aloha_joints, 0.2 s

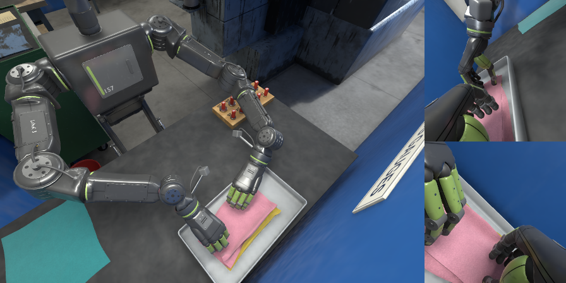R joints 85 17 -102 69 -133 47 -117, 669 -41 26, 17 1 -98, 96 20 17, 26, tips 15 26 124, 21 68 126, 4 68 125, -12 68 122, -28 70 109. L joints 67 26 -63 54 109 -60 -64, 619 93 29, 7 -25 -97, -26 93 -26, 59, tips 15 -10 124, 21 -83 125, 4 -84 125, -12 -84 121, -28 -87 109. Torso joints 399. Base. Camera 755 -117 705, -44 35 -83, 64 77 -1
[1.167, 0.449, -1.104, 0.937, 1.899, -1.053, -1.110, 0.61, 0.015, -0.010, 0.124, 0.021, -0.083, 0.125, 0.004, -0.084, 0.125, -0.012, -0.084, 0.121, -0.028, -0.087, 0.109, 1.480, 0.294, -1.780, 1.206, -2.328, 0.812, -2.037, 0.27, 0.015, 0.026, 0.124, 0.021, 0.068, 0.126, 0.004, 0.068, 0.125, -0.012, 0.068, 0.122, -0.028, 0.070, 0.109, 0.399, 0.000, 0.000, 0.000]

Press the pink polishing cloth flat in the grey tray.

[1.161, 0.446, -1.101, 0.930, 1.903, -1.051, -1.121, 0.61, 0.015, -0.010, 0.124, 0.021, -0.084, 0.125, 0.004, -0.084, 0.125, -0.012, -0.084, 0.121, -0.028, -0.087, 0.109, 1.479, 0.297, -1.781, 1.208, -2.331, 0.810, -2.035, 0.28, 0.015, 0.026, 0.125, 0.021, 0.068, 0.126, 0.004, 0.068, 0.126, -0.012, 0.068, 0.122, -0.028, 0.070, 0.109, 0.399, 0.000, 0.000, 0.000]
